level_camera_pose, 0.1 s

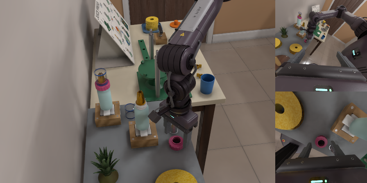R 83 654 542, 0 100 0, -66 0 75, 66. L 246 316 242, -9 50 86, 86 -39 32, 110. Camera 1497, -4 65 76, 100 6 0
R521663386500600500434500575066 L562579310491550586586461532110

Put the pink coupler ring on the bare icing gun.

R521666386500600500434500575066
